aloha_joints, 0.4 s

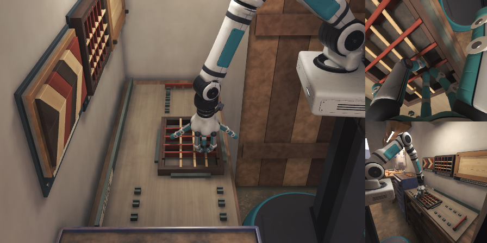R joints -21 42 115 -11 24 -64, 491 149 59, 1 -8 -100, -10 99 -8, 16, tips 0 -16 147, 113 -36 129, 9 13 146, -9 13 146, -113 -37 129. Torso joints 745. Base. Camera 463 1218 881, 8 -83 -56, -100 -9 -1
[-0.374, 0.738, 2.004, -0.189, 0.426, -1.121, 0.10, 0.000, -0.016, 0.147, 0.113, -0.036, 0.129, 0.009, 0.013, 0.146, -0.009, 0.013, 0.146, -0.113, -0.037, 0.129, 0.745, 0.000, 0.000, 0.000]

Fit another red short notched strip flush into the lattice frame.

[-0.333, 0.667, 2.030, -0.160, 0.476, -1.082, 0.13, 0.000, -0.016, 0.147, 0.113, -0.036, 0.129, 0.010, 0.015, 0.148, -0.010, 0.014, 0.147, -0.113, -0.036, 0.129, 0.746, 0.000, 0.000, 0.000]
